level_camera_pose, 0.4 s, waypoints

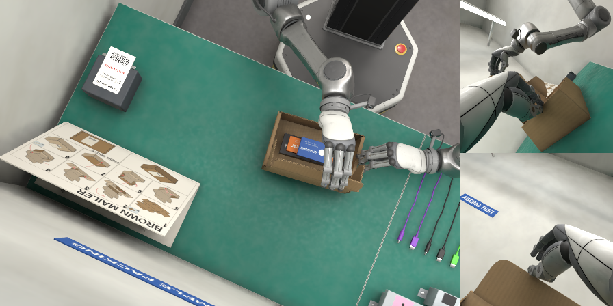R 223 1093 89, -10 41 -91, -5 -91 -40, 19, tips 16 33 134, 24 68 136, 6 69 135, -11 70 132. L 347 1332 164, -79 60 -13, 61 77 -18, 0, tips 18 -49 133, 25 -61 137, 6 -56 135, -11 -51 132. Base. Camera 1414, 0 99 14, 100 0 0
R556773272490541409495409460019t500500500i500500500m500500500r500500500 L587833291421560487561577482000t500500500i500500500m500500500r500500500 B500500500

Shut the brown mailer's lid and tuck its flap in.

R557778275490541409495409459020t500499500 L587834291421560487562577482000t500496499i499509497m500501500
